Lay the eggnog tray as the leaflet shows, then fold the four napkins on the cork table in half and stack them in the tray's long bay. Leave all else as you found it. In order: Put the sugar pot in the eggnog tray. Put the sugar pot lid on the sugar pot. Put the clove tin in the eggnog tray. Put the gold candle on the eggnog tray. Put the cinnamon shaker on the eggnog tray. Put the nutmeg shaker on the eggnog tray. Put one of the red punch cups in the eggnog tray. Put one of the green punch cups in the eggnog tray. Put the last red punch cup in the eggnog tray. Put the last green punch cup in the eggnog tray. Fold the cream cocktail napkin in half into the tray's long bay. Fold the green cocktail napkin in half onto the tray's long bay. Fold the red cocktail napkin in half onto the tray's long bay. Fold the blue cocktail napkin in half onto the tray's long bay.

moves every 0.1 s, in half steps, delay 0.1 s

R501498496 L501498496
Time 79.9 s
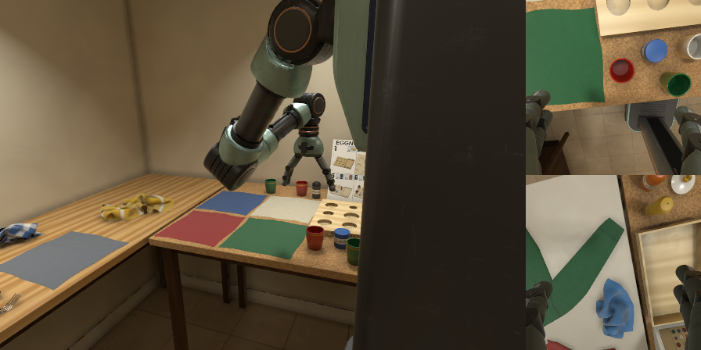C516 R661565464500600500413500549126t500425646i512574647m488574647e633527392 L534570476501600500587500451126t500575645i512426647m488426647e483540422

B501502501
B503509502
L498498500 B506519504
B509528506
B513536509
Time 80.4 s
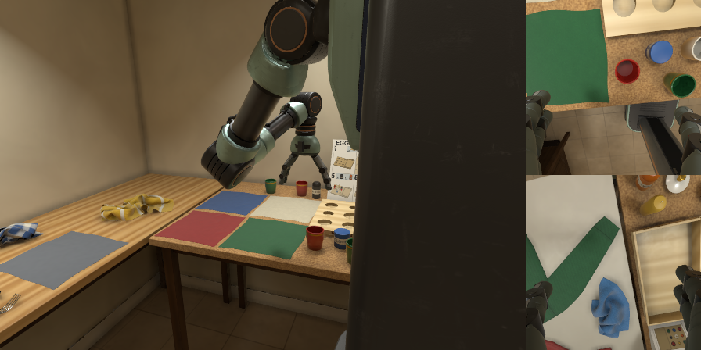C516 R658565468499600500412499548126t500425646i512574647m488574647e631527396 L530569479500600500588500452126t500575645i512426647m488426647e480540424

B515544510
B517551511
B518556513
B520560514
B521562515
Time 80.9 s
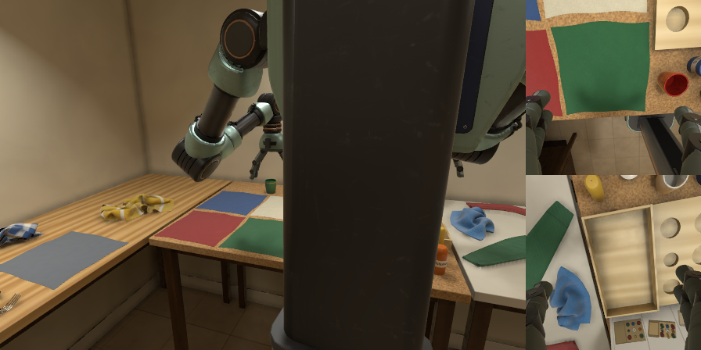C516 R633565493500600500410500544126t500425646i512574647m488574647e611527417 L505570499500600500590500456126t500575645i512426647m488426647e459540440

B521565515
B521566515
B521564515
B521563515
B519558514
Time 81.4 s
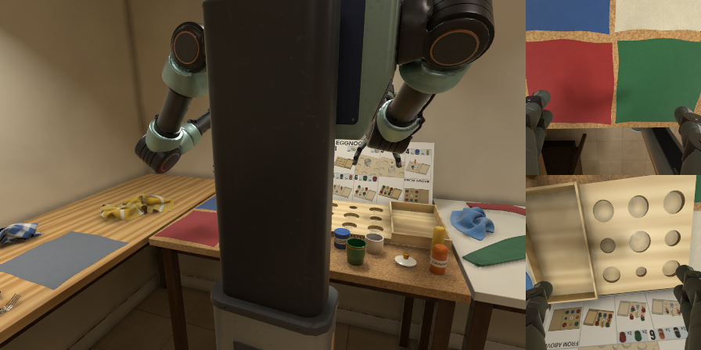C516 R598565524500600500408500539126t500425646i512574647m488574647e581527447 L470570522501600500592499461126t500575645i512426647m488426647e428540461

B518555513
B517549511
B514541509
B511534508
B509526506
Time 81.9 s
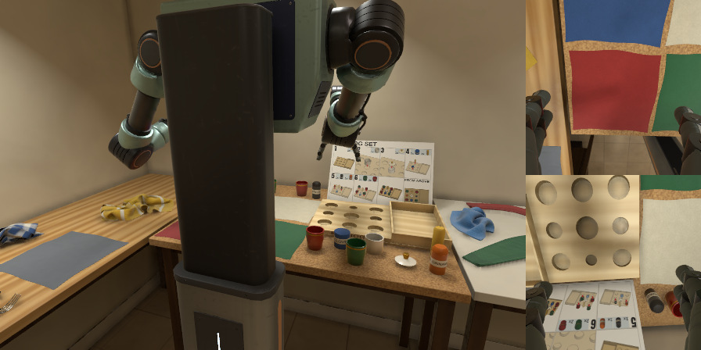C516 R571565546500600499406500535126t500425646i512574647m488574647e556528469 L443570539501600500594499465126t500575645i512426647m488426647e402540476

B506517504
hold
hold
hold
hold
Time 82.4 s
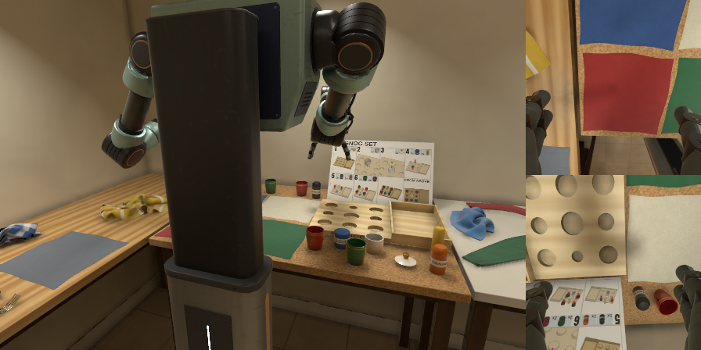C516 R565565550500600500406500534126t500425646i512574647m488574647e549528475 L437570542501600500594499466126t500575645i512426647m488426647e395540480

hold
hold
R504504493t500506500i500494500m500494500
R513510481t500512500i500488500m500488500
R522516470
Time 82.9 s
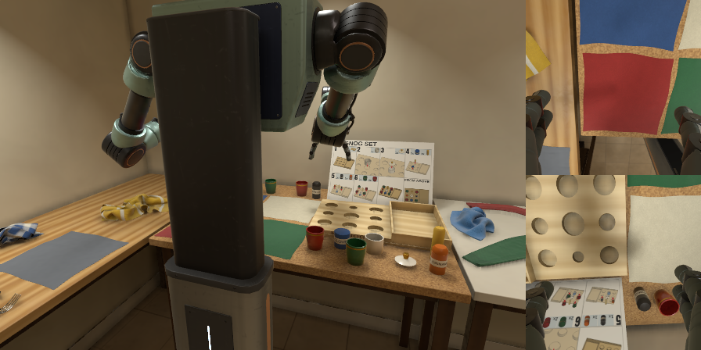C516 R566566550500600500406500534125t500428646i512570647m488570647e549528474 L437570542501600500594499466126t500575645i512426647m488426647e395540480

R526520463t500510499i500490499m500490499
R530528456t500507500i500489500m500489500
R533534451t500506500i500489500m500489500
R537538441t500505500i500490500m500490500 L500498498
R539540436t500506500i500496500m500496500
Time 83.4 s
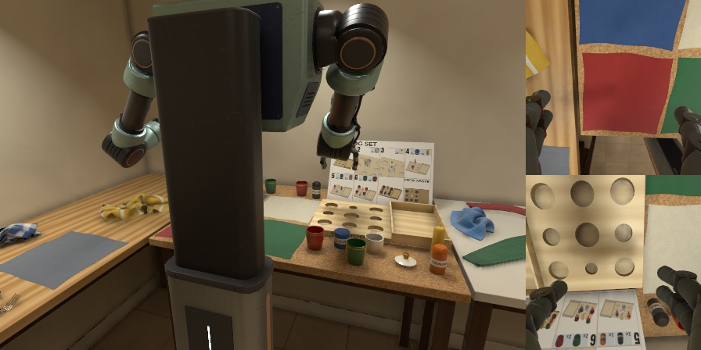C516 R573574539500600500406500534094t500442646i512553647m488553647e551536466 L437570542501600500594499466126t500575645i512426647m488426647e395540480

R536538431t500507500i500497500m500497500
R535534426t500499500i500497500m500497500
R530530421t500506501i500490500m500490500
R525528418t500503500i500499500m500499500
R518522418t500507500i500496500m500496500
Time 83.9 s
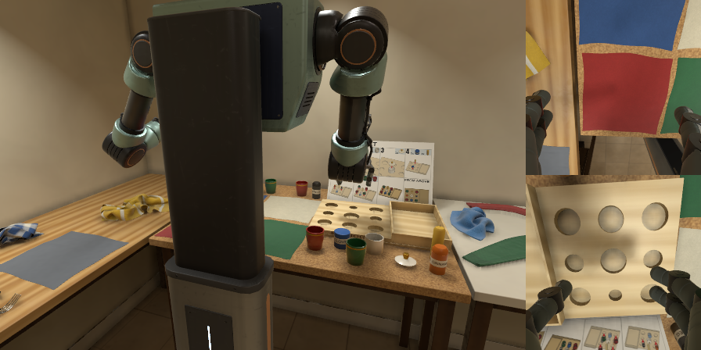C516 R582584519500600500406500534080t500448646i512545647m488545647e556548449 L438570542501600500594499466126t500575645i512426647m488426647e395540480

R515518417t500501499i500504500m500504500
R511514414
R508510411
R503506412
R502506412
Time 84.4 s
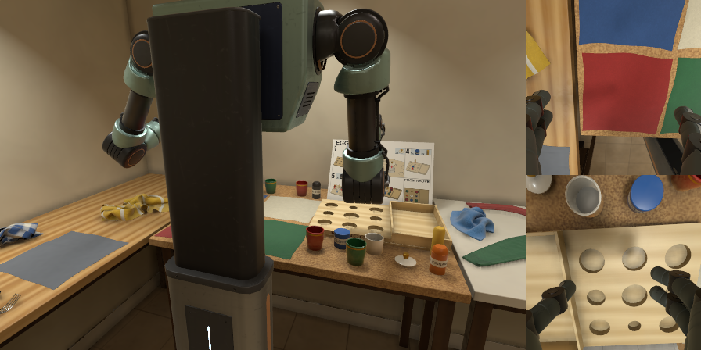C516 R585588496500600500406500534080t500451645i512547647m488547647e561555428 L438570542501600500594499466126t500575645i512426647m488426647e396540480

R502506420
R502506426
R502508435
R502512443
R501520455
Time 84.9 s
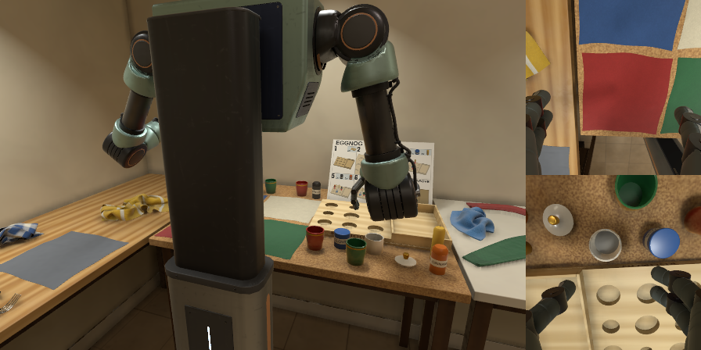C516 R586590477500600500406500534080t500451645i512548647m488548647e567555404 L438570542501600500594499466126t500575645i512426647m488426647e396540480

R500528469
R500530482
R500526492
R499520496
R500512498
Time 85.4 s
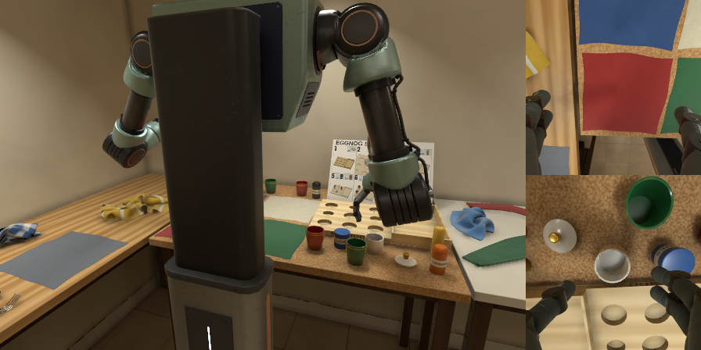C516 R586597471500600500406500534080t500451645i512548647m488548647e569553395 L438570542501600500594500466126t500575645i512426647m488426647e396540480

R500506498
hold
hold
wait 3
R501496496
hold
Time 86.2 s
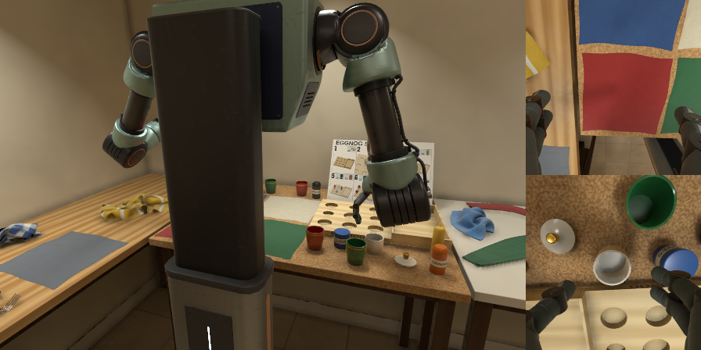C516 R586599471500600500406500534080t500451645i512548647m488548647e568553394 L438570542501600500594499466126t500575645i512426647m488426647e396540480

hold
hold
R500508498t500503500i500499500m500499500
R500520498t500508500i500495500m500495500
R499530498t500503500i500499500m500499500
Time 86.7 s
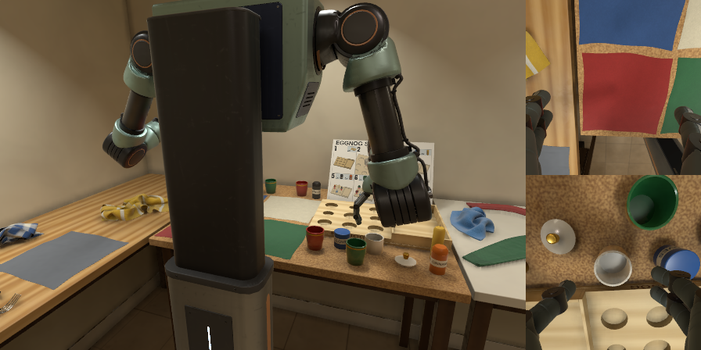C516 R586600471500600500406500534079t500452645i512547647m488547647e568553394 L438570542501600500594500466126t500575645i512426647m488426647e396540480

R499538498t500507500i500495500m500495500
R500542498t500499500i500499500m500499500
R500540498
R500532498
R499526498
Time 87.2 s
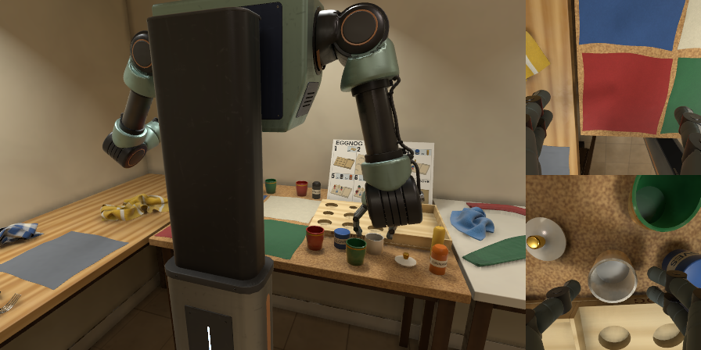C516 R586610471500600500406500534071t500456645i512544647m488544647e565554394 L438570542501600500594500466126t500575645i512426647m488426647e396540480

R499518498
R500514498
hold
hold
R500498498
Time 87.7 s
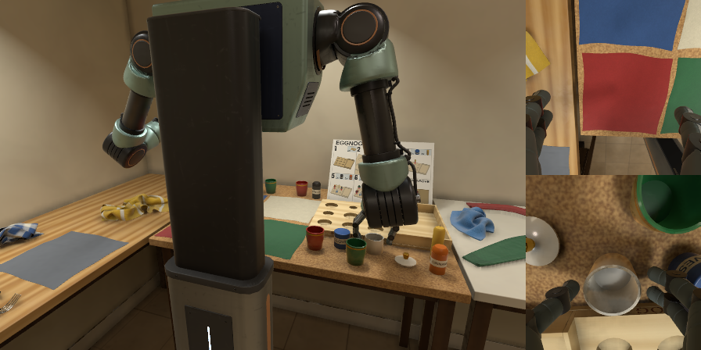C516 R586614471500600500406500534072t500455645i512544647m488544647e563554394 L438570542501600500594500466126t500575645i512426647m488426647e396540480

hold
Rt500504500i500496500m500496500
Rt500505500i500495500m500495500
hold
Rt500505500i500495500m500495500
Rt500505500i500495500m500495500
Rt500505500i500495500m500495500
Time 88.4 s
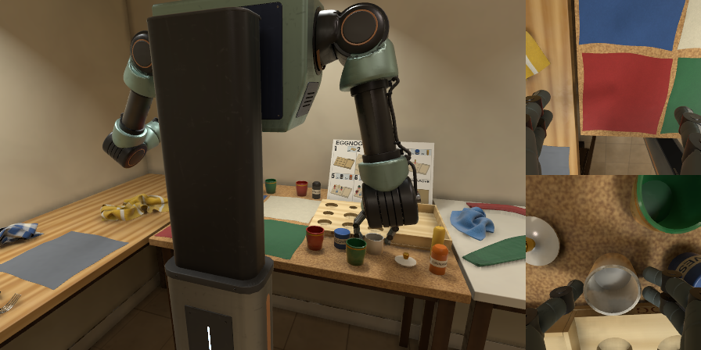C516 R586614471500600500406500534061t500461645i512538647m488538647e563554394 L438570542501600500594499466126t500575645i512426647m488426647e396540480

Rt500505500i500495500m500495500
Rt500505500i500495500m500495500
Rt500499500i500495500m500495500
Rt500498500i500499500m500495500
Rt500503500i500498500m500499500
Rt500509499i500496499m500497499
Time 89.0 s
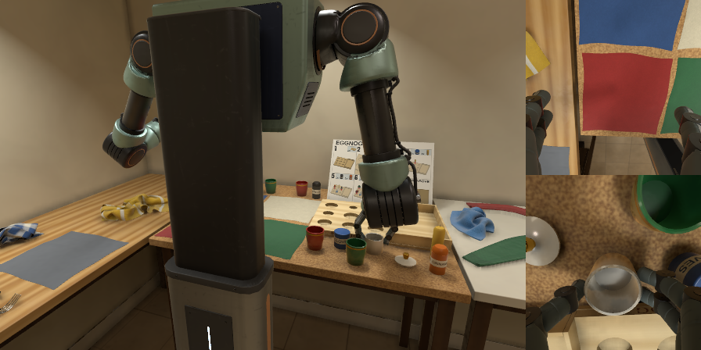C516 R586614471500600500406500534052t500463646i512533647m488531647e563554394 L438570542501600500594499466126t500575645i512426647m488426647e396540480

Rt500514497i500492498m500495498
Rt500513497i500491498m500493498
Ri500490498m500491498
hold
hold
R500488498
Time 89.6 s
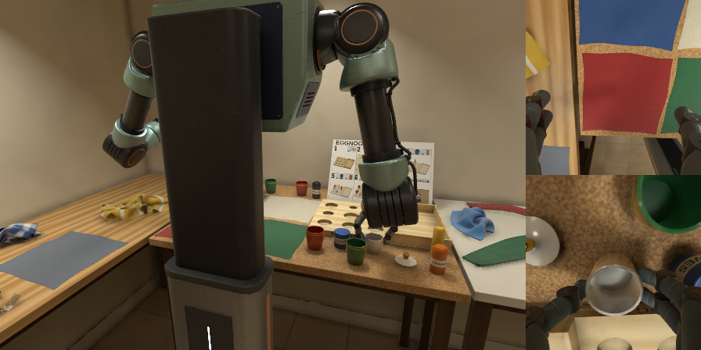C516 R586614471500600500406500534048t500467645i512533647m488532646e563554394 L438570542501600500594499466126t500575645i512426647m488426647e396540480

R500476498
R499464498
R500456502
R499454520
R498460543
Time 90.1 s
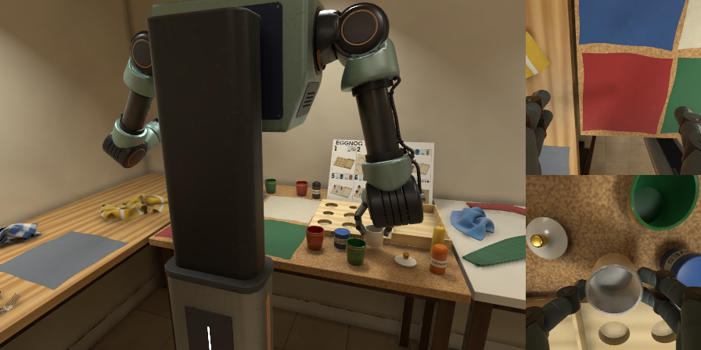C516 R586606471500600500406500534048t500467645i512533647m488532646e565554394 L438570542501600500594500466126t500575645i512426647m488426647e396540480

R496476565
R497492580
R495496585
R496496583
R496498581
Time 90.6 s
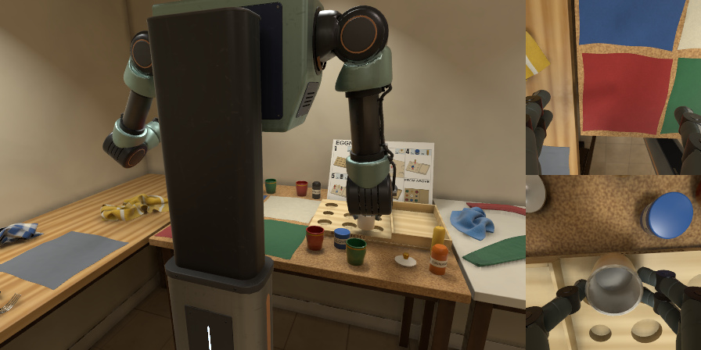C516 R585602491500600499406500534048t500467645i512533647m488532646e560557415 L438570542501600500594499466126t500575645i512426647m488426647e396540480

R496498581
R497498578
R497496571
R497496563
R497498555
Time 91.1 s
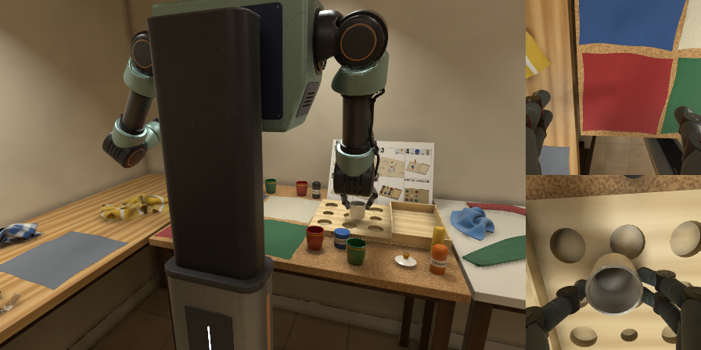C516 R584602513500600499406500534048t500467645i512533647m488532646e557553437 L438570542501600500594500466126t500575645i512426647m488426647e396540480

R499500547
R498502541
R499508529
R500514516
R500516506
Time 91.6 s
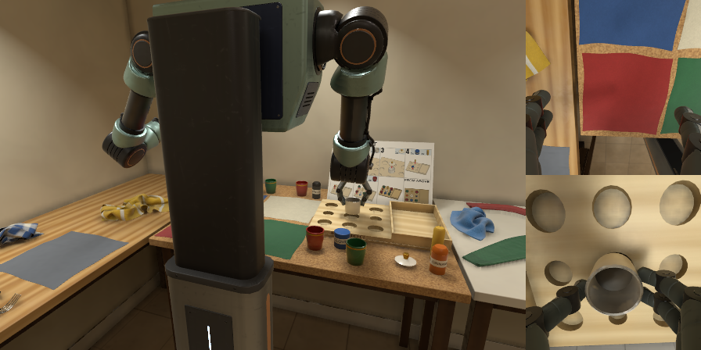C516 R583604524500600499406500534048t500467645i512533647m488532646e558548448 L438570542501600500594499466126t500575645i512426647m488426647e395540480

R502512500
R500504498
hold
hold
R500504498
R500510498
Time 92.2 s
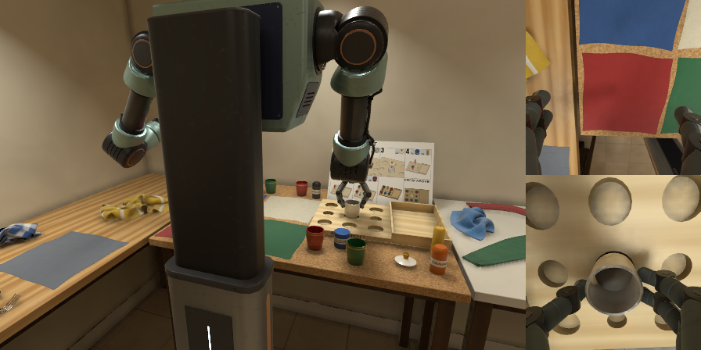C516 R583606525500600500406500534048t500467645i512533647m488532646e558548449 L438570542501600500594500466126t500575645i512426647m488426647e395540480

R500514498
R501512496
R501512496
R500510498
R500504498
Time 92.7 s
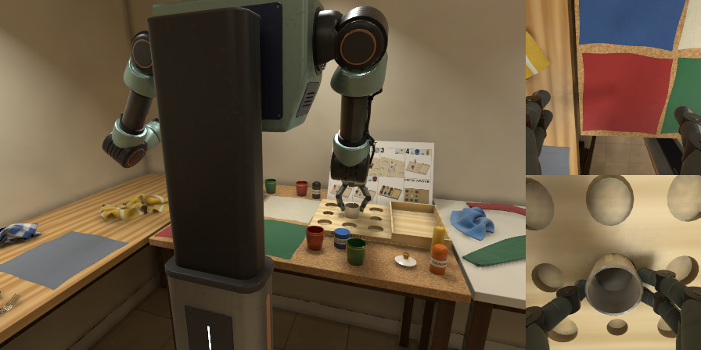C516 R583610525500600500406500534048t500467645i512533647m488532646e558548449 L438570542501600500594499466126t500575645i512426647m488426647e395540480

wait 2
Rt500506499i500495499m500496499
Rt500501500i500499500m500499500
Rt500498500i500502500m500502500
Rt500497500i500503500m500503500
Rt500496500i500504500m500504500
Rt500493500i500508500m500508500
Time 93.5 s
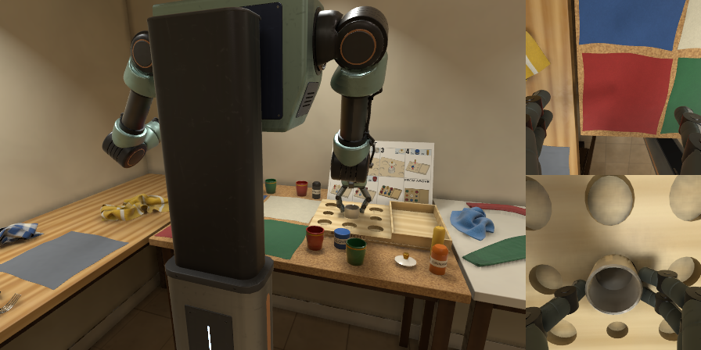C516 R583611525500600500406500534053t500464645i512535647m488534646e558548449 L438570542501600500594499466126t500575645i512426647m488426647e395540480

Rt500493500
Rt500495500i500505500
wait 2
Rm500501500
hold
R500494498
R500488498
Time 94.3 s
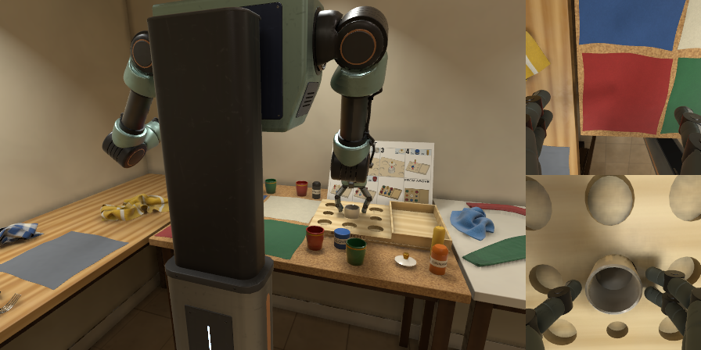C516 R583611525500600500406500534067t500457645i512542647m488541646e558548449 L438570542501600500594499466126t500575645i512426647m488426647e396540480

R500478498
R500468498
R500466498
R501468496
R501476496
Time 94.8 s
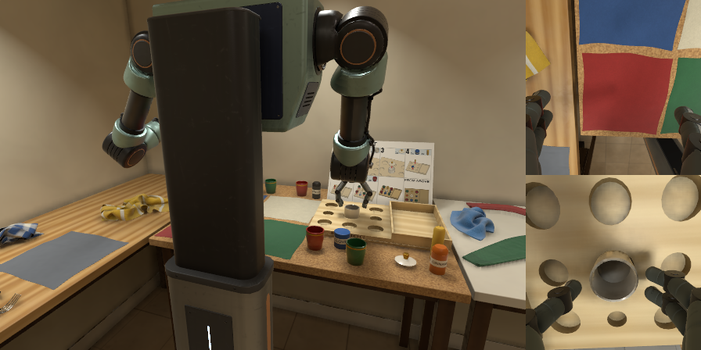C516 R583605525500600500406500534068t500457645i512542647m488542646e558548449 L438570542501600500594499466126t500575645i512426647m488426647e396540480

R500488498
hold
hold
hold
R503496488t500508500i500492500m500492500
R508494477t500512500i500488500m500488500
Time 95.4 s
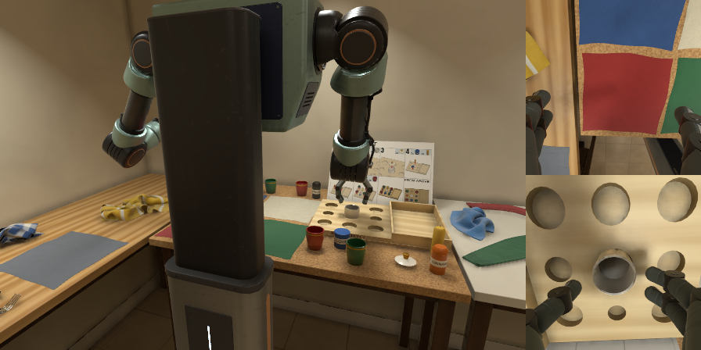C516 R583602525500600500406500534068t500457645i512542647m488542646e558548449 L438570542501600500594499466126t500575645i512426647m488426647e396540480

R514492462t500512500i500488500m500488500
R518492451t500511500i500488500m500489500
R522490437t500504499i500497499m500497499
R526490428t500503500i500497500m500498500
R529492419t500502500i500498500m500498500
